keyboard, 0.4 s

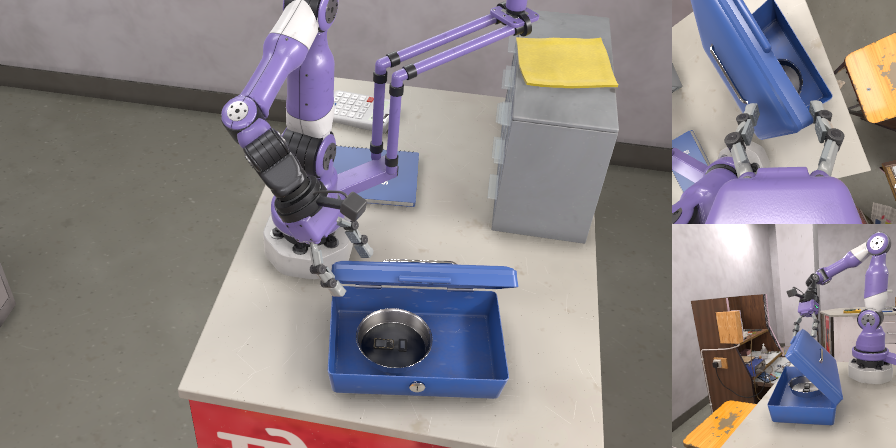R 27 781 767, 52 84 -16, -52 16 -84, 61. Camera 1898, 1 67 74, 100 -1 0

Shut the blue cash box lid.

> d7 f23 s23 i7 e14 l5 z17
